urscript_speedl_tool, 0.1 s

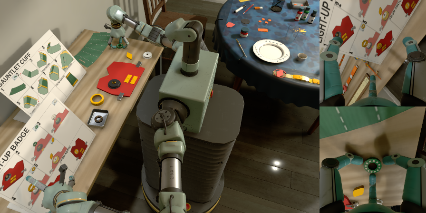R -271 1075 1349, 0 100 0, 88 0 47, 50, tips 0 -33 134, 28 16 134, -29 16 134. L -395 890 338, -61 66 44, 73 24 64, 142, tips 0 82 147, 71 -41 147, -71 -41 147. Base. Camera 1876, -1 78 62, 100 1 0

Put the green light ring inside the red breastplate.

speedl(in_tool([0.000, 0.000, 0.000, 0.00, 0.00, 0.00]), a=5) # right
rq_move(165) # right
set_thumb([0.000, 0.000, 0.000]) # right
set_index([0.000, 0.000, 0.000]) # right
set_middle([0.000, 0.000, 0.000]) # right
speedl(in_tool([0.000, 0.000, 0.000, 0.00, 0.00, 0.00]), a=5) # left
rq_move(0) # left
set_thumb([0.000, 0.000, 0.000]) # left
set_index([0.000, 0.000, 0.000]) # left
set_middle([0.000, 0.000, 0.000]) # left
set_base([0.000, 0.000, 0.00])
